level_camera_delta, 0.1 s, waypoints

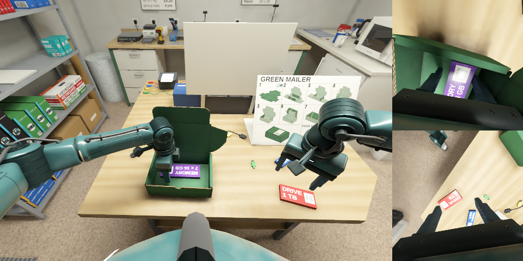R 269 392 243, 7 99 8, -76 0 65, 78. L -103 537 354, 0 100 0, 0 0 100, 69. Base. Head 0 43. Camera 561, 0 68 73, 100 0 0

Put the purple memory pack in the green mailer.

R531508508498542502519 L500473500500500499500 B500500500 E497499
